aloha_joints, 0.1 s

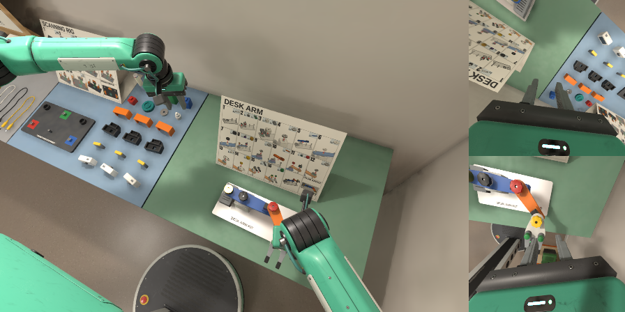R joints 28 73 -52 127 -116 81 30, 393 -362 243, 0 1 -100, 34 -94 -1, 37. L joints 84 29 -96 90 -95 81 -96, 624 115 321, 0 0 -100, -39 92 0, 37. Torso joints 869. Base. Camera 291 -330 968, 34 27 -90, 43 -90 -11
[1.468, 0.509, -1.675, 1.568, -1.661, 1.413, -1.674, 0.33, 0.486, 1.282, -0.915, 2.215, -2.024, 1.407, 0.520, 0.33, 0.869, 0.000, 0.000, 0.000]

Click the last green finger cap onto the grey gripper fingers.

[1.468, 0.509, -1.675, 1.570, -1.662, 1.413, -1.672, 0.33, 0.516, 1.181, -0.936, 2.167, -2.075, 1.453, 0.470, 0.33, 0.869, 0.000, 0.000, 0.000]
